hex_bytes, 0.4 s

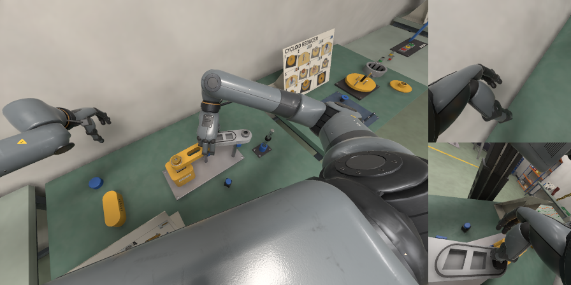R -9 494 294, 1 100 -1, -24 -1 -97, 46, tips 14 14 123, 26 77 125, 6 77 125, -13 41 67. L -422 465 343, 0 100 0, 17 0 -99, 69, tips 17 -4 124, 27 -89 125, 6 -89 125, -13 -41 67. Base. Camera 710, 0 85 53, 100 0 0

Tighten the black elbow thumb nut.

67F7D08017FA8038137C980D81380080080080080080080080080080084982C7D680C7EA8004948008008008008008008008008008008008007FB8007EF
